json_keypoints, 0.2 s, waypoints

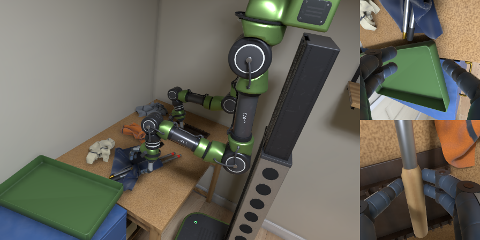R 450 -249 88, 22 -4 -98, 94 -25 22, 19, tips 0 -27 144, 12 9 146, -12 9 147. L 419 248 194, 48 -7 -88, -82 33 -47, 59, tips 0 39 145, 12 -38 147, -12 -38 147. Base. Camera 37 956 939, 25 -81 -52, -92 -37 13
{"right": {"points": [423.9, -243.7, 205.5, 431.3, -244.0, 84.1, 468.2, -253.9, 92.7], "thumb": [0.0, -27.1, 144.4], "index": [11.5, 9.2, 146.2], "middle": [-11.5, 9.2, 146.5]}, "left": {"points": [361.2, 255.6, 298.8, 386.2, 260.6, 175.0, 451.1, 234.4, 212.4], "thumb": [0.0, 38.8, 145.4], "index": [11.5, -37.7, 146.7], "middle": [-11.5, -37.6, 146.5]}, "base": [0.0, 0.0, 0.000]}

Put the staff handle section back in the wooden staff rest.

{"right": {"points": [432.5, -290.4, 205.2, 446.9, -293.1, 85.5, 470.0, -298.1, 90.8], "thumb": [0.0, -8.0, 138.5], "index": [11.5, -6.3, 138.7], "middle": [-11.5, -9.7, 137.6]}, "left": {"points": [361.2, 255.9, 298.3, 386.1, 261.0, 174.4, 451.2, 234.7, 212.0], "index": [11.5, -38.4, 146.7], "middle": [-11.5, -37.7, 146.6]}, "base": [0.2, 0.0, 0.000]}
